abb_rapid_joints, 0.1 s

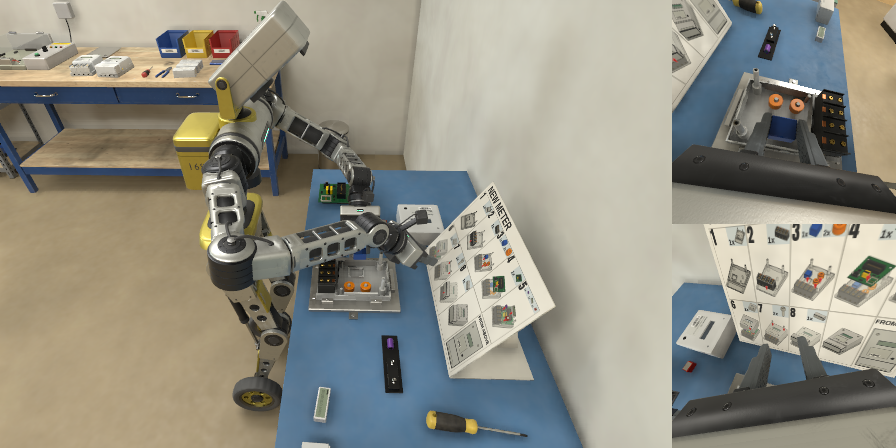R joints 96 77 -102 108 -98 35 10, 535 -314 1062, 70 32 -64, 42 -91 0, 38. L joints 56 4 -72 91 67 -55 165, 379 -206 976, 0 -76 -65, -100 0 0, 35. Torso joints 467. Base. Camera 333 -1019 1737, -2 77 -64, 100 2 0
T_ROB_R: MoveAbsJ [96.3,77.4,-101.9,108.1,-98.3,34.5,10.2], vmax, fine, tool0;
T_ROB_R: g_MoveTo 37.9;
T_ROB_L: MoveAbsJ [56.0,4.3,-72.4,91.1,66.9,-54.7,165.2], vmax, fine, tool0;
T_ROB_L: g_MoveTo 34.8;
Set_torso [467.1];
Set_base [0.0,0.0,0.0];

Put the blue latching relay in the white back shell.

T_ROB_R: MoveAbsJ [98.8,77.3,-104.7,108.2,-98.0,34.0,10.4], vmax, fine, tool0;
T_ROB_R: g_MoveTo 38.1;
T_ROB_L: MoveAbsJ [54.2,1.6,-74.4,87.5,64.8,-51.9,164.6], vmax, fine, tool0;
T_ROB_L: g_MoveTo 24.8;
